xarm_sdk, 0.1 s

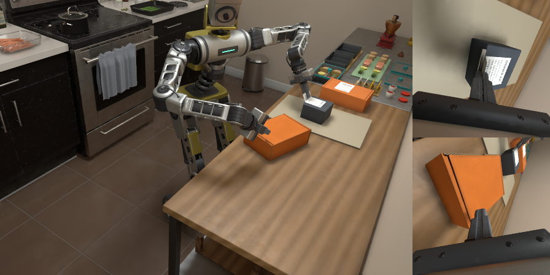R 517 -119 971, 0 82 -57, 0 57 82, 0. L 371 310 954, 48 15 -86, 83 25 51, 0. Base. Camera 1255 -1028 1684, -64 53 -56, 60 80 7
right.set_servo_cartesian([517.4, -119.5, 971.0, 124.9, 0.1, 179.8])
right.set_gripper_position(0)
left.set_servo_cartesian([371.0, 309.7, 954.3, 149.6, -0.1, 106.8])
left.set_gripper_position(0)
base.move(0.0, 0.0, 0.0)

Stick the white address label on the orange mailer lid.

right.set_servo_cartesian([517.0, -119.6, 971.2, 124.9, 0.1, 179.8])
right.set_gripper_position(3)
left.set_servo_cartesian([366.3, 309.3, 952.2, 149.7, 0.0, 106.8])
base.move(-0.1, 0.0, 0.0)
